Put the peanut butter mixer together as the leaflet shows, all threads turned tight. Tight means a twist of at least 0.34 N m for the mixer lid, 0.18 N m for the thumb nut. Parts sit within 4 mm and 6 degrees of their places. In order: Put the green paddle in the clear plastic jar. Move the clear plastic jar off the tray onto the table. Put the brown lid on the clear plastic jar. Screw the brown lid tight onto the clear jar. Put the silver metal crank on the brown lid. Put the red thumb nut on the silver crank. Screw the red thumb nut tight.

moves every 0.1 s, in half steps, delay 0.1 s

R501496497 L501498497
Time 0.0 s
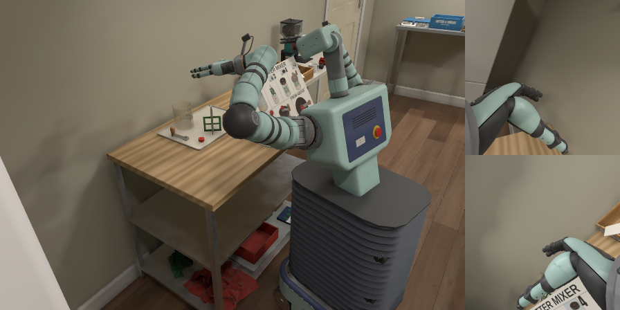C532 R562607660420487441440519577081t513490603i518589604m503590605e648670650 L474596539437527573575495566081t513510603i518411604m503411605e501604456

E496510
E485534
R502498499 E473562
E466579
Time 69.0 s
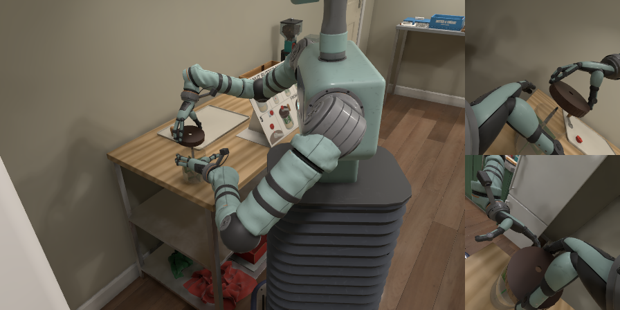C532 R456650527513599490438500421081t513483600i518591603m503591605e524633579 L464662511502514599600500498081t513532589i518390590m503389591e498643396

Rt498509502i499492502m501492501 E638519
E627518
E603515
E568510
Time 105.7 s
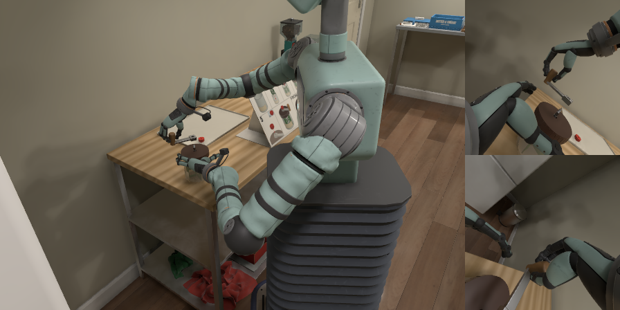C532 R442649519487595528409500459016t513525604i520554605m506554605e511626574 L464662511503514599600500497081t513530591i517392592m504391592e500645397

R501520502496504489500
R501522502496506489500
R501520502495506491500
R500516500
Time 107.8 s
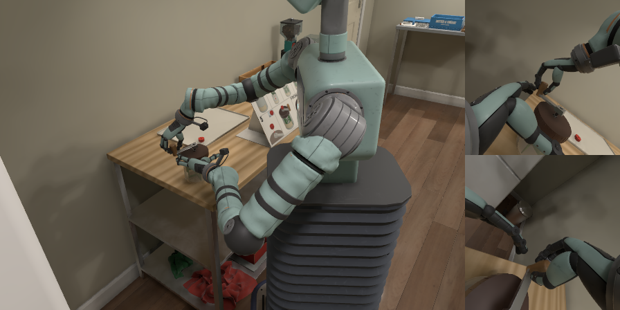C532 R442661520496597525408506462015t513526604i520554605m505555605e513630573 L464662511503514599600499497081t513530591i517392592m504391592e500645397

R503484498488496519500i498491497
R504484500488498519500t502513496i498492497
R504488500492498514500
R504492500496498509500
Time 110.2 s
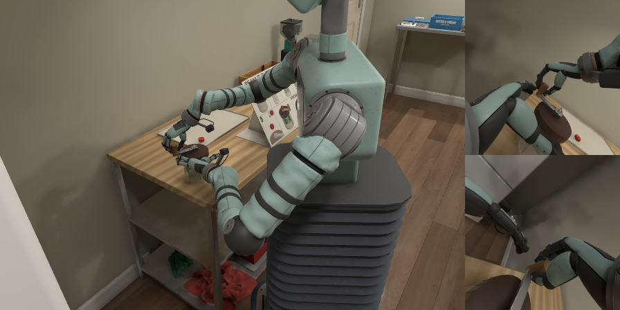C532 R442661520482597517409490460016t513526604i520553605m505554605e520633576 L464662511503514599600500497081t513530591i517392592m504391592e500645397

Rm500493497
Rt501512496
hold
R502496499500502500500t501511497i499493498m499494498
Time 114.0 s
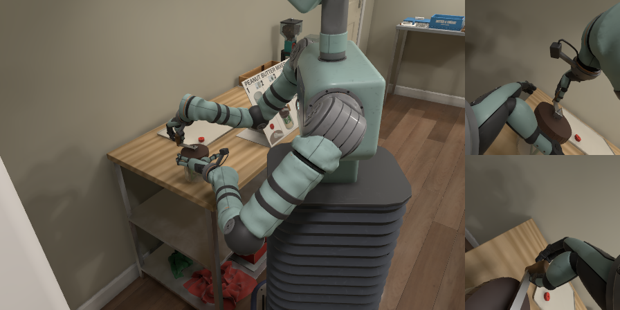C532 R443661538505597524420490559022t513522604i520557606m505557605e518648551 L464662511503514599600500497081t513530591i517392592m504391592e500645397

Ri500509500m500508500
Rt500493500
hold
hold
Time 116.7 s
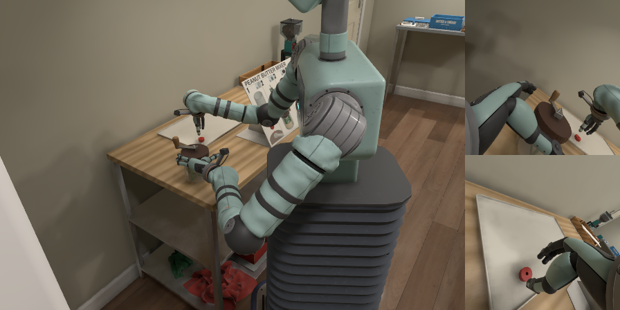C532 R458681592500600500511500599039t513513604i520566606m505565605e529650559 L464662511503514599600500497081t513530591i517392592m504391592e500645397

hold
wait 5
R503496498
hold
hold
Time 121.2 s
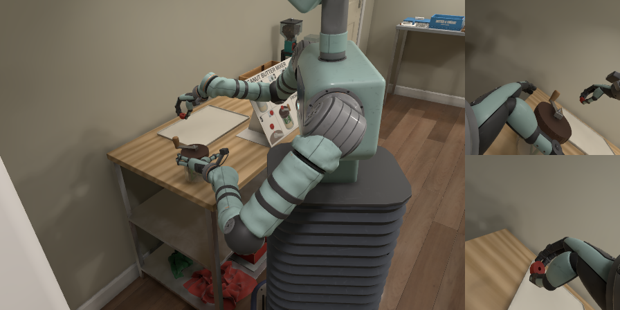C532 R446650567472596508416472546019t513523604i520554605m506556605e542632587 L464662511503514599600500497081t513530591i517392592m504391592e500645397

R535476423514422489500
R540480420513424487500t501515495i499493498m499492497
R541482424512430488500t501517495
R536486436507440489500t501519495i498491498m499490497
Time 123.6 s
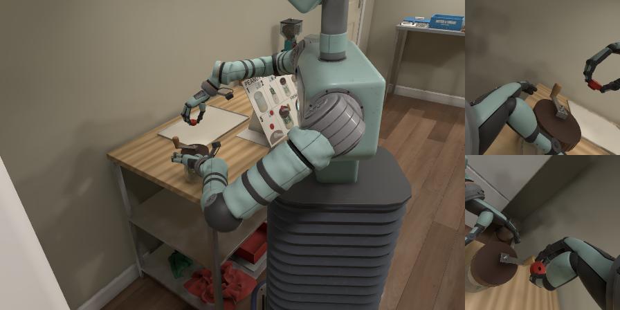C532 R459644540481598502411484458019t513523604i520554605m505556605e543614598 L458667519507533594600500492081t513524594i517397594m504394594e488634407

L507508524
L505504516
Ri498494498m499493497 L503502510i500498499
Rt501513496 L502500503
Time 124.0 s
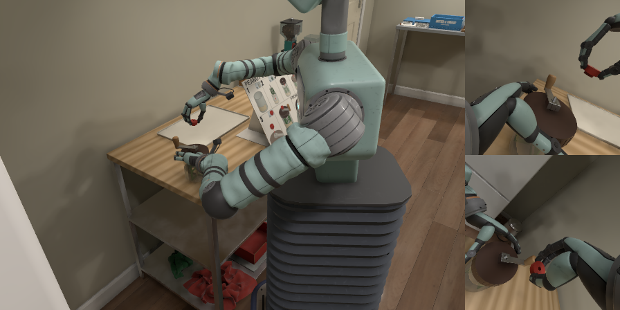C532 R459644540481598502411484458019t513523604i521554605m506556605e543614598 L459670526508538592600501491081t513526593i518394594m504394595e487634414

hold
L502496499t500501500
Rt501516495i499492498m500492497
Rt501518495m500491497
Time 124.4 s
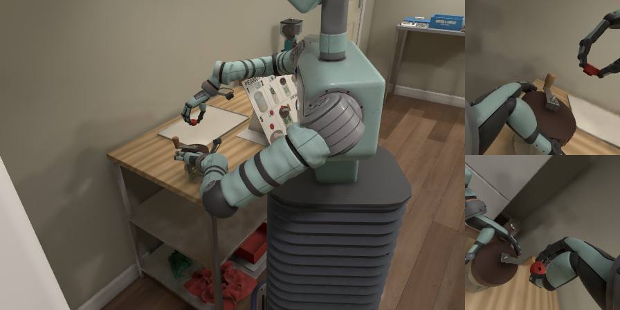C532 R459644540481598502411484458020t513523604i520554605m505555605e543614598 L459671527508538592600500491081t513528593i518394593m504394595e487634415

Ri499491498
hold
Rt501516495i499492497m500491497
Rt501514496i499493498m500492497
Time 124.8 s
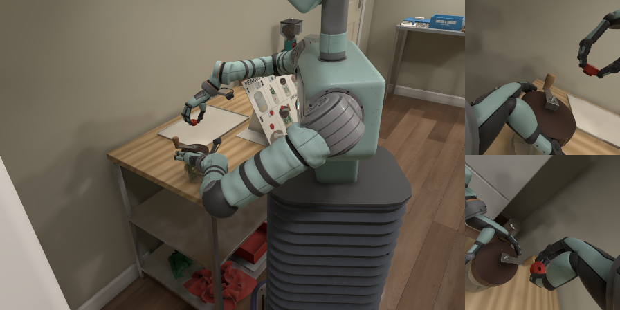C532 R459644540481598502411484458019t512523604i520554605m505556605e543614598 L459671527508538592600500491081t513528593i518394593m504394595e487634415

R502498492502494499500t500512497i499494498m500493498 Lt500495503i500506504m500505503
R500498481502482496500
R501502467505468492500t500512497i499495498m500494498 L503498501i500506504m500505504
R501508455506452487500t501511497 Lt500502498i500505503m500504503
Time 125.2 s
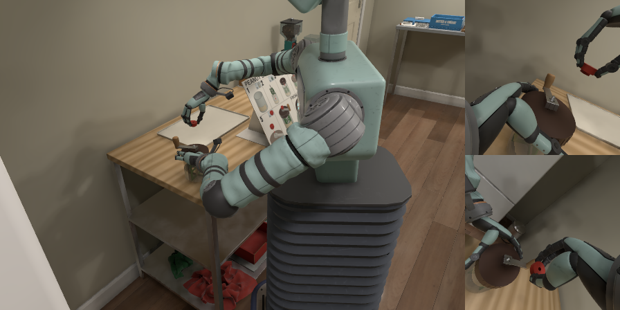C532 R459645537484599502417488446020t512523604i520554605m505556605e539613597 L460671527508538592600501491081t513524595i518399597m504398598e487634415

R502508452508440486500i499495499 Li499500500m500504503
R502508461506432487500e450500483 Li500499499m500505503
R503508475504428488500t501513496m500493497e455506480 Lt500502499m500505503
R505506485501428490500e456508477 Li500500501m499500500
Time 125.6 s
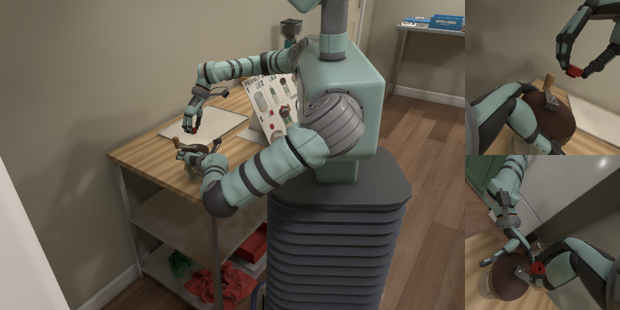C532 R459648529493600502452498412020t512523604i520554605m506556605e529612594 L459671527508538592600500492081t513528592i518399597m504403601e487634415

R505506490502428492500 Lt500495503i500505502m500501499
R505508492500428493500 Lt500489507i500509504m500503500
R504508495500434493500 Lt500485508i499511504m500506501
R505510497500444496500i499493498 Lt500488506m500507502
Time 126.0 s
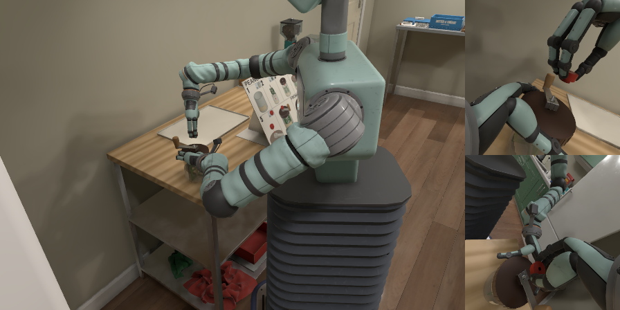C532 R460650528498600500497500400020t512523604i520554606m506556605e521613590 L459671527508538592600501492081t513524595i518402598m504403600e487634415

R503512498500458496500 Lt500490505i499510504m500508503
R503512498501472497500 Lt500491504i499511505m500510503
R502510496500486500500 Lt500492503i499512504m500511503
R503508498500496500500 Lt501491503i499511504
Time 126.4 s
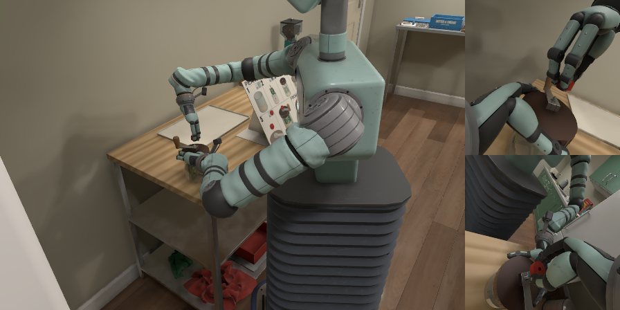C532 R460653527501600499526499403020t512523604i520554605m506556605e514613585 L459671527507538592600501492081t512518599i519405600m504406602e487634415

R503504498t502514496 L503496498501500497500
hold
hold
L501498497t501495502i498511504m500510502
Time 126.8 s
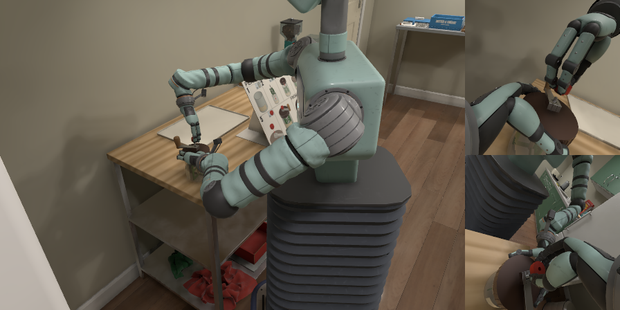C532 R461654527501600499526499404020t512523604i520554605m506556605e514614585 L459671527508537592600500492081t513515600i519406601m504406603e488634415

hold
hold
R502498499
hold
Lt499495501i497512503
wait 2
R500504500500486500500
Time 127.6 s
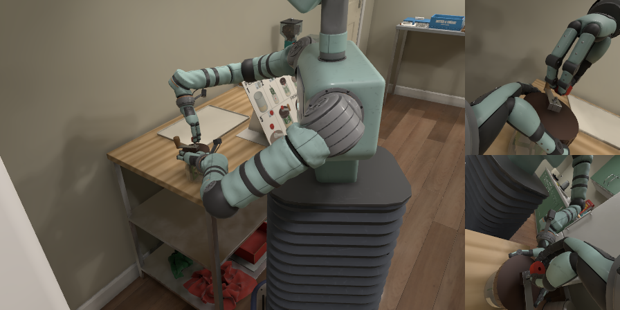C532 R461655527501600499526499403020t512523604i520554605m506556605e514614585 L459671527507537592600501492081t513516600i519406601m504407603e488634415

R498510504500476500500
R498508504500478500500
R500504500500480500500
R502504499502474499500
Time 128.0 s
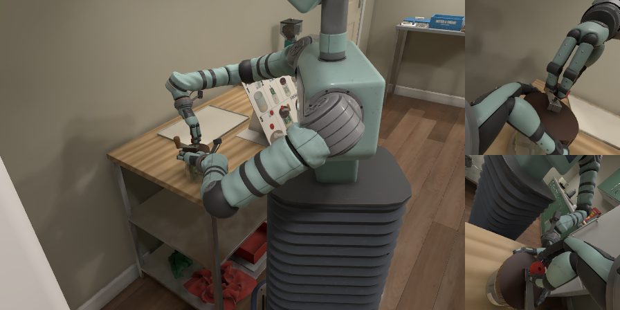C532 R460657528501600499538498408020t512523604i520554605m506556605e512615583 L459671527507537593600501492081t513516600i519406601m504407603e488634415

R502502499502464499500
R501500497500460500500 Lt500496501m500511502
R499498498500458500500
R501498497500458500500
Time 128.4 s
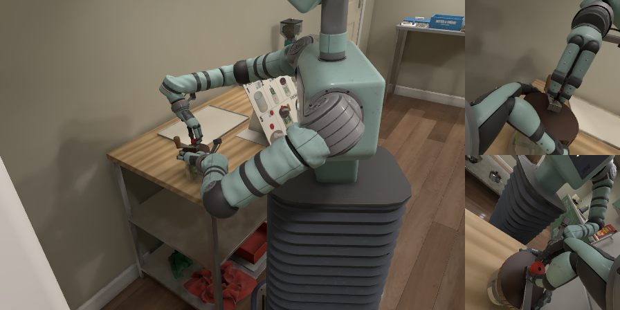C532 R460658528502600499563498422020t512523604i520554605m506556605e505613577 L459671527507537592600501492081t513516600i519407601m504407603e488634415

R503498498501458502500
R504496500501460502500
R503496501502460499500
R501496502502458499500
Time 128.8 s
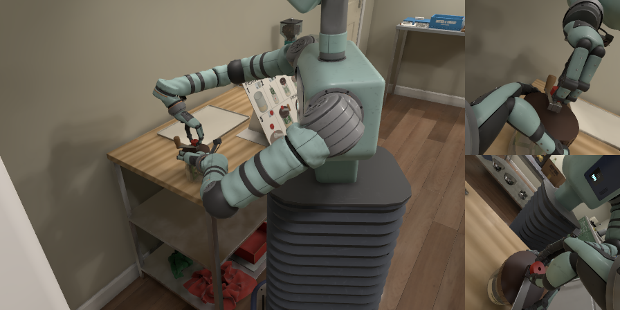C532 R460658529502600500584498446020t512523604i520554605m506556605e500610573 L459671527507537592600501492081t513516600i519407601m504408603e488634415

R500498500500458500500
R501498497501458502500
R502500496501462502500e477476481
R502500496500476500500
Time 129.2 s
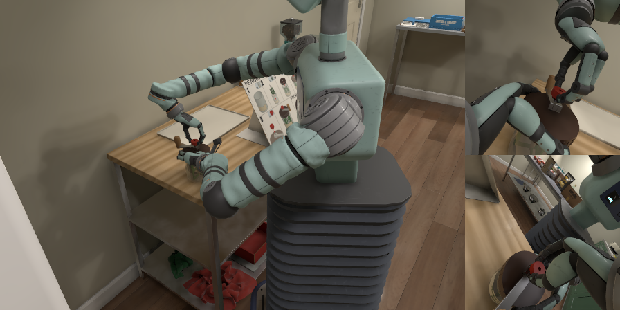C532 R460658529502600501597499476020t512523604i520554605m506556605e495607569 L459671527507537592600501492081t514516600i519407601m504408603e488634415

hold
hold
R503498498500512500500
R503500498500530500500
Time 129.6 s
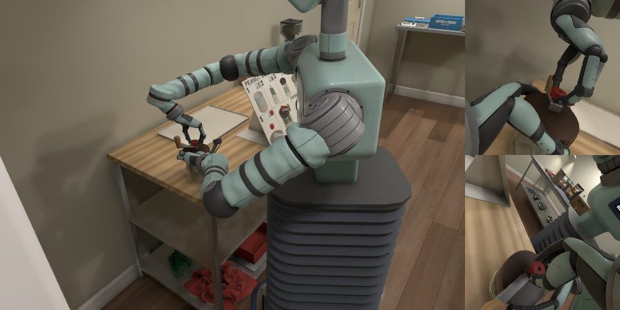C532 R460659529502600501598498481020t513523604i520554605m506556605e495606569 L459671527508537592600501492081t514516600i519407601m504408603e488634415

R503500498500562500500 Lt499495502i497512504m501510502
R503500498500592500500
R503500501500608500500
R503500501500616500500
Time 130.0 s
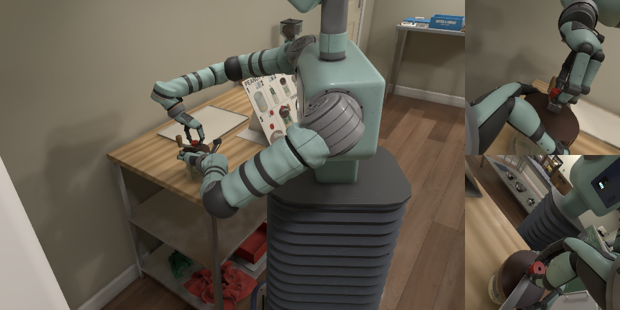C532 R460659528502600500575498434020t512523604i520554605m506556605e504610578 L459671527508537592600501492081t513517600i519407602m504408604e488634415

R502500499500618500500
R500500500500618500500
R499500498498618501500
R501500497499618503500
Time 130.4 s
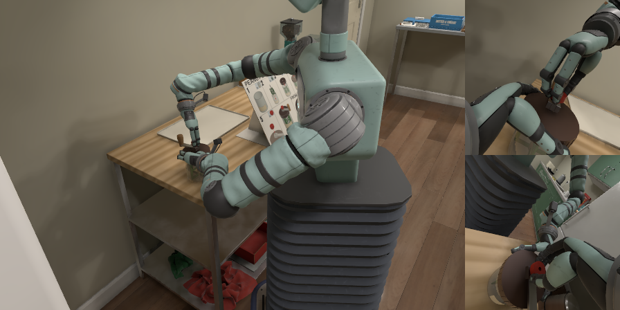C532 R460659528502600499497499400020t512523604i520554605m506556605e521611590 L460671527508537592600501492081t513517600i519407602m504408604e488634415

R502500499501618502500t503515496m499492498e556490532
R501500497498618501500
R502502496498616501500
R501500497498616501500
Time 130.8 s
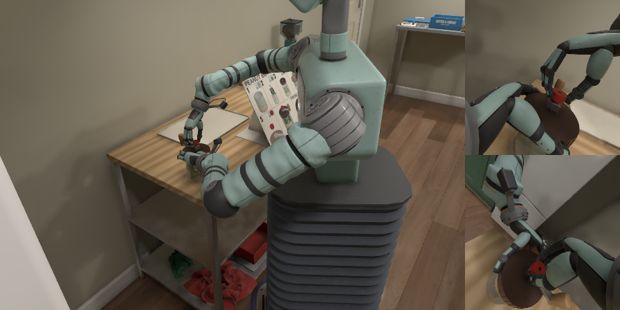C532 R460659528501600499421500439019t513523604i520554605m505556605e530611595 L460671527508537592600501492081t513517600i519407602m504408604e488634415

R499500498499620503500e482572459
R499500498501620502500t502513496m500493497
R499500498501620502500
R499500498502610503500
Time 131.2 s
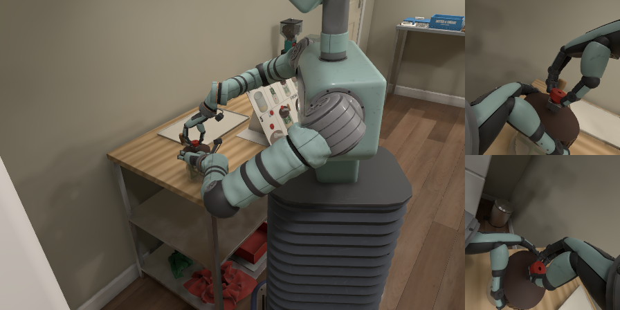C532 R460659528499600498403500523019t513523604i520554605m505555605e523626583 L460671527508537592600501492081t513517600i519407602m504408604e488634415

R498498497504568502500
Rt502515496i499493498m500492498
Rt502516495m500492497
hold
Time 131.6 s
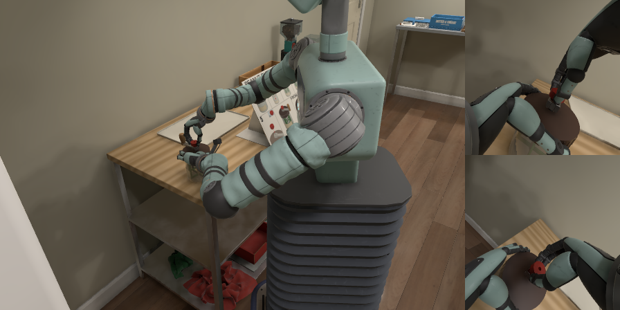C532 R459659528498600500420498560019t513523604i520554605m505555605e519633575 L459671527508537593600501492081t513517600i519407602m504408604e488634415

Rt502512497i499494498m499494498
Rt500504499i500498499m500498499
R502500499500498500500t500499500i500501500m500501500
R502498499500492500500t500499500i500501500m500501500
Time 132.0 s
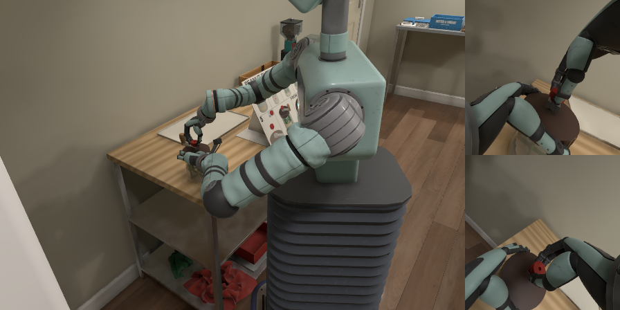C532 R459659528498600500420498560020t513522604i520554605m505556605e519633575 L459671527508537592600501492081t513517600i519407602m504408604e488634415

R502498499500486500500t500498500i500502500m500502500
R502498499500478500500t500498500i500503500m500502500
R502498499500466500500t500495500i500506500m500505500
R502498499502438499500
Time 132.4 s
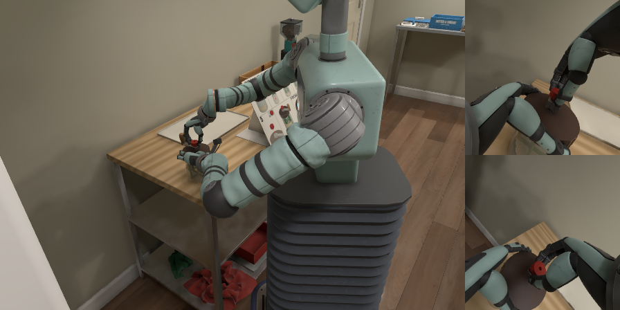C532 R459660528498600499412498548026t513520604i521557605m505558605e521629580 L459671527508537592600501492081t514517600i519407602m504408604e487634415

R503498498502410499500t500498500
R503496498499392498500 Li496513503m500509501
R503496498499384498500
R502496499498382501500
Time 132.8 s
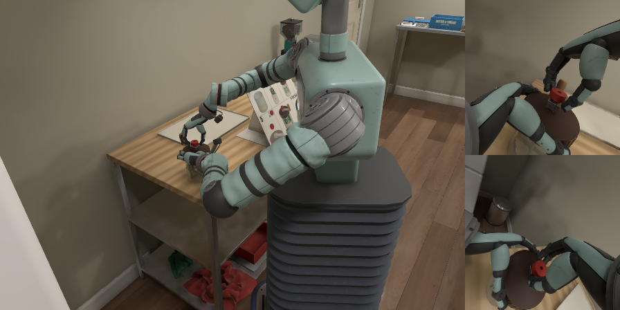C532 R460660528500600500402500481033t513517604i521561605m505562605e529616592 L459671527508537592600501492081t514517600i518407602m504408604e487634415

R499494498498382501500
R497494499498384501500
R497494499499384498500
R501494497499384498500e442516465
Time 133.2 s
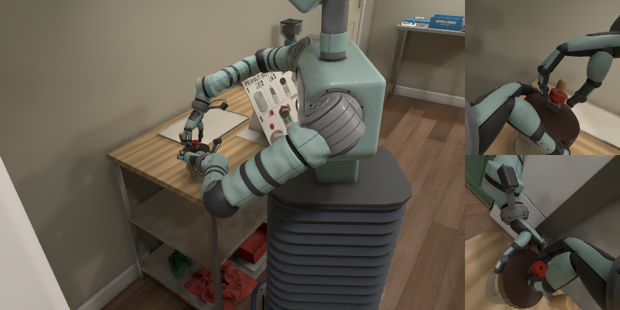C532 R459660528500600500452500412033t513517604i521561605m505562605e524608593 L459671527507537592600501492081t514517600i518407601m504408604e488634415

R501494495499382498500
R503496493499382498500
R502496496500380500500
R502494496500380500500
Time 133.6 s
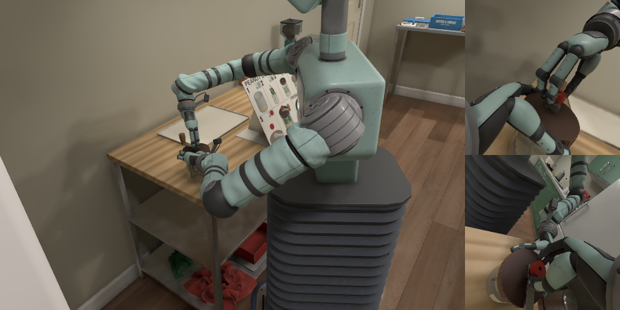C532 R459660528500600500527500404033t513517604i521561605m505562605e513610586 L459671527507537592600501492081t514517600i518407601m504408604e487634415

R502494496502382499500
R502494499503382501500
R502496499503390501500 Lt497495501i497513503
R501496497502430499500
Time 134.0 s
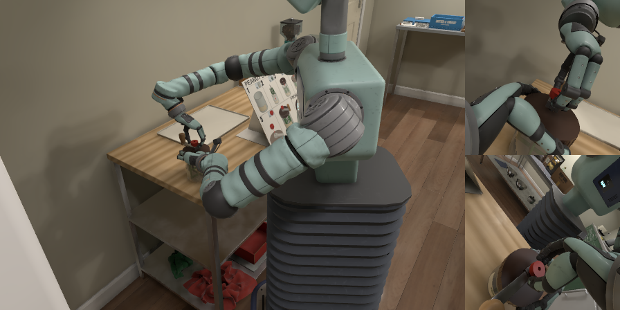C532 R460660528499600499595500469033t513517604i521561605m505562605e496606570 L459671527508537592600501492081t514517600i518408601m504408604e487634415

R501496497502474499500
hold
hold
hold
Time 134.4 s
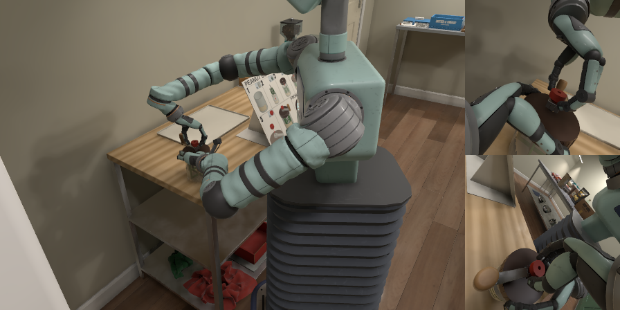C532 R459659528500600500599500490033t513517604i521561605m505562605e494605568 L459671527508537592600501492081t513517599i518408602m504408604e487634415

hold
Rt500502501i499497500m500497500
R500496500t500504501i499495500m500495500
R500496500500502500500t500504500i500495500m500495500
R502498499500506500500t500505500i500495500m500495500
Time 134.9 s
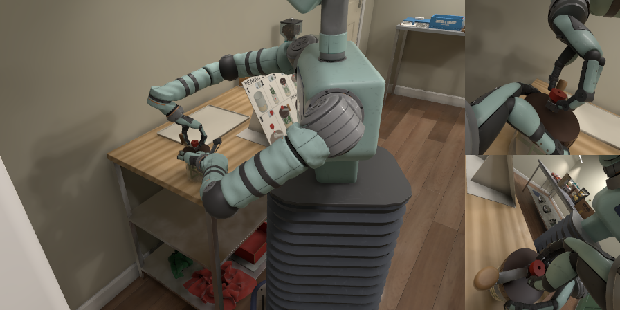C532 R459659528500600500599500490027t513519605i520558605m505559605e494605568 L459671527508537592600500492081t513517599i518408601m504408604e487634415

R502498499500512500500t500501500i500499500m500499500
R502498499500518500500t501509498i499496499m500496499
R502498499501526502500t502520493i499491497m500492496
R502498499501534502500t503526490i498487496m499488495
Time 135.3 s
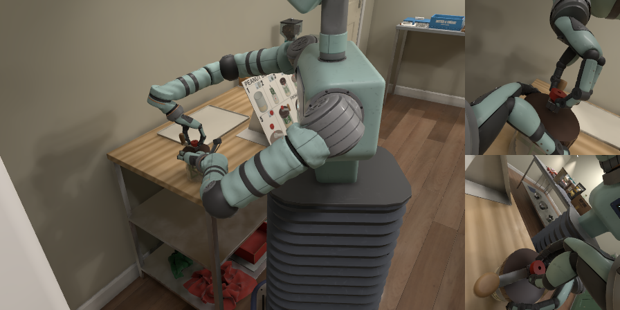C532 R459659528500600500598500479021t513522604i520556605m505556605e495606570 L459671527508537592600500492081t513517599i518408601m504408604e487634415

R502498499500558500500t503523491
R502496499500584500500t503523492i498486496m499488496
R502496499500602500500t503522492i498487496m500489496
R502498499498612501500t503521493m500490496
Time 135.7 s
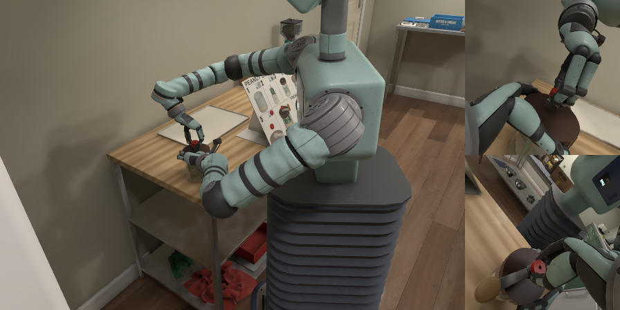C532 R459660528500600501581500441019t512524604i520556605m505555605e500608575 L459671527508537592600500492081t513517599i518408602m504409604e487634415

R502498499498618501500t503519494i499490497m500492497
R500498500499618503500t502516495i499491497m500493497
R500498500499618503500t502515496m500494498
R502498499498618501500t502514496i498492498e567490541
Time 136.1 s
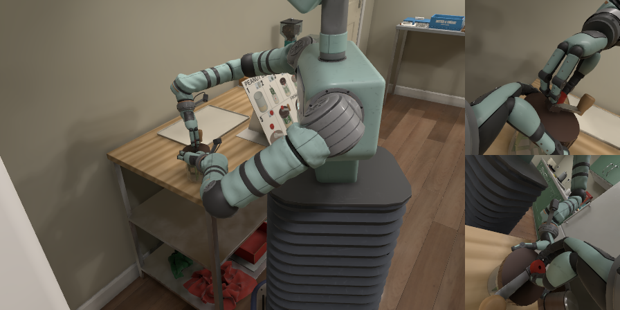C532 R459660529500600501496501400019t512524604i520556605m505555605e520609591 L459671527508537592600500492081t512517599i518408601m504408604e487634415

R502498499498616501500
R502498499498616501500e537502515
R502498496498616501500 Lt500494502i498513504m499509502
R501498497501616502500
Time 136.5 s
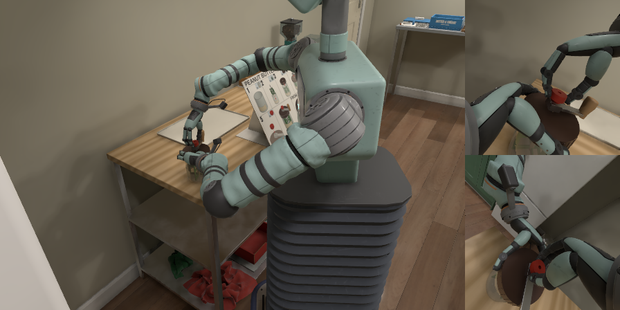C532 R459660529501600501428501431019t513523604i520556605m505555605e528608595 L459671527508537592600500492081t512517599i518408601m504408604e487634415

R499498498501618502500
R499498498501620502500
R499498498501620502500
R501498497503610501500
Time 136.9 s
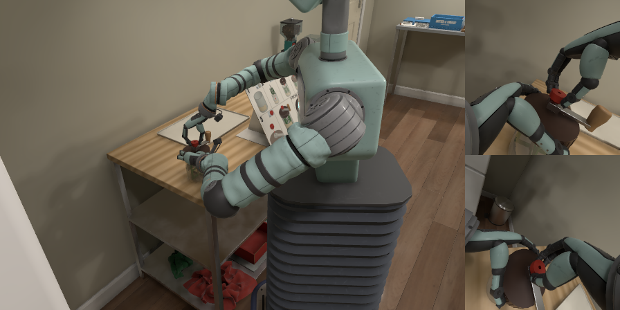C532 R460660529501600499401501513020t512523604i520556605m505555605e524619588 L459671527507537592600501492081t513517600i519408602m504408605e488634415

R501496497504566502500
R499496498505522501500
hold
R502498499
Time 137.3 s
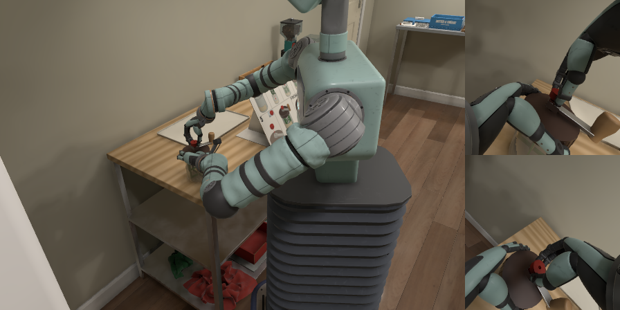C532 R459660528500600500421500561020t512523604i520556605m505555605e516627578 L459671527507537593600501492081t513517600i519407602m504408605e488634415

Rt501511497i500494498m500496498
R501496497500498500500t500504499i500498499m500499499
R501498497500496500500t500499500i500501500m500501500
R502498499500492500500t500499500i499501500m500501500
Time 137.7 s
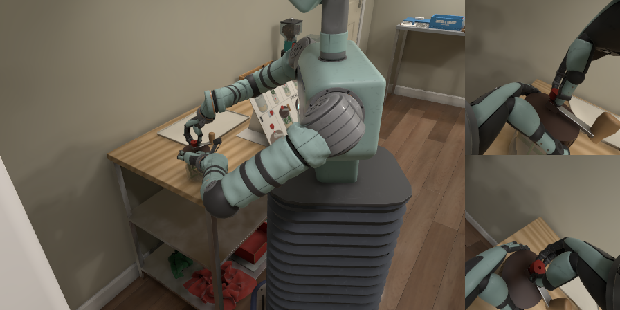C532 R459660528500600500420500560020t512523604i520556605m505555605e516627578 L459671527507537592600501492081t513517600i519407602m504408605e488634415

R502496499500486500500t500498500i499502500m500502500
R502496499500478500500t500498500i500503500m500503500
R502498499500466500500t501496500i500505500m500505500
R502498499500438500500i500503500
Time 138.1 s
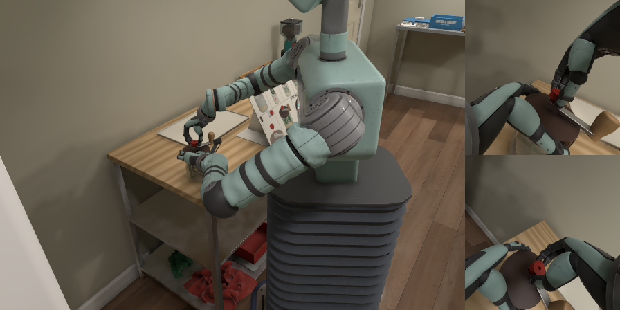C532 R459660528500600500413500549026t512520604i519559605m505558605e519625582 L459671527507537592600501492081t513517600i519408602m504408605e488634415

R502498499500410500500i500502500
R502496499500392500500m501501500
R502496499499384498500
R502496499499382498500
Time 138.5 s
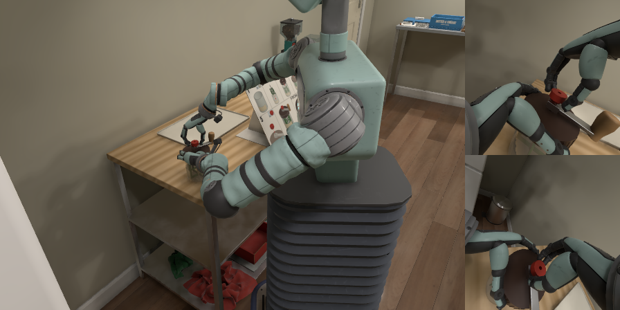C532 R460660528501600501402501481032t513517604i519562605m505562605e527613593 L459671527507537592600501492081t513517600i519408602m504408605e488634415

R499496498498384501500 Li497513503m501509501
R497496499497384499500e478476499
R497494499497384499500
R500494496497382499500
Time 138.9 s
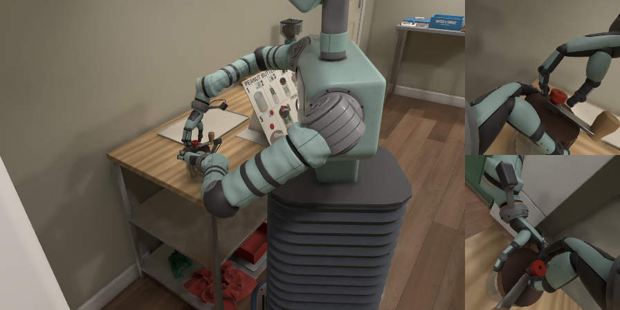C532 R459660529500600502443502418032t513517604i520562605m506562605e526606595 L459671527507537592600501492081t513517600i519408602m504408605e488634415

R501494495499382498500
R502494496499382498500
R502494496499382498500
R504496495501382497500
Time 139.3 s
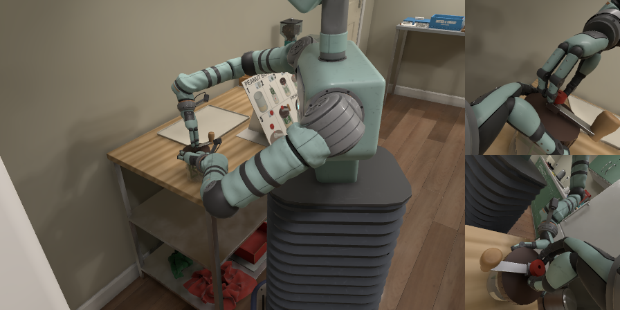C532 R459660529499600500537500407032t513517604i520562605m506562605e508608583 L459671527507537592600501492081t513517600i519408602m504408605e488634415

R502496496503382498500
R502496496502380499500
R502496496502390499500
R502494499503430501500
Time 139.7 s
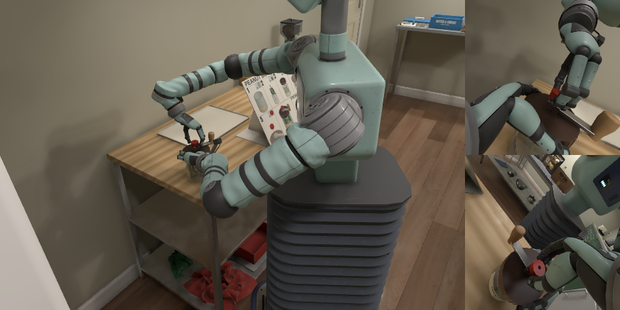C532 R459660528500600499592500460032t513517604i520562605m506562605e497606572 L459671527507537592600501492081t513517600i519408602m504408605e488634415

hold
R502496499502496499500
R502498499
hold
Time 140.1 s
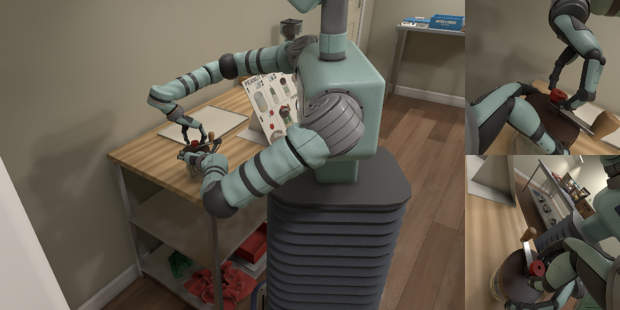C532 R459659528500600500599500490032t513517604i520562605m506562605e494604568 L459671527507537592600501492081t513517600i519408602m504408605e488634415

hold
hold
Rt500505500i500495500m500495500
hold
R503496498500502500500i500495500m500495500
